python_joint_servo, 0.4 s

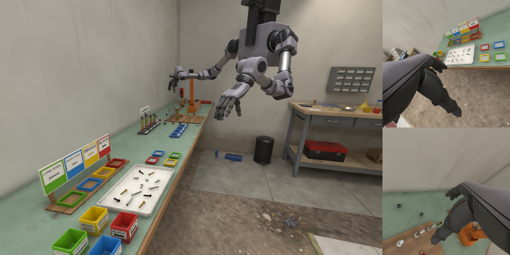R joints 0 51 90 10 -87 89, 404 -679 257, 3 -7 -100, 4 -100 7, 96, tips 15 -12 123, 26 105 124, 5 106 125, -11 40 66, -27 38 60. L joints 25 25 91 25 -79 1, 593 425 283, 0 0 -100, -100 0 0, 96, tips 15 12 123, 26 -105 124, 5 -106 125, -16 -106 122, -40 -102 103. Torso joints 647. Base. Camera 1080 1003 464, -45 -84 -31, -88 47 2
right.servo_j([-0.005, 0.892, 1.570, 0.175, -1.515, 1.558])
right.gripper.move(0.096)
right.move_thumb(0.015, -0.012, 0.123)
right.move_index(0.026, 0.105, 0.124)
right.move_middle(0.005, 0.106, 0.125)
right.move_ring(-0.011, 0.040, 0.066)
right.move_little(-0.027, 0.038, 0.060)
left.servo_j([0.428, 0.433, 1.595, 0.430, -1.375, 0.010])
left.gripper.move(0.096)
left.move_thumb(0.015, 0.012, 0.123)
left.move_index(0.026, -0.105, 0.124)
left.move_middle(0.005, -0.106, 0.125)
left.move_ring(-0.016, -0.106, 0.122)
left.move_little(-0.040, -0.102, 0.103)
torso.move(0.647)
base.move(0.000, 0.000, 0.000)

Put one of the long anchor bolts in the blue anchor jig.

right.servo_j([0.042, 0.820, 1.529, 0.173, -1.558, 1.530])
right.move_ring(-0.011, 0.040, 0.067)
right.move_little(-0.027, 0.038, 0.059)
left.servo_j([0.428, 0.433, 1.595, 0.431, -1.375, 0.010])
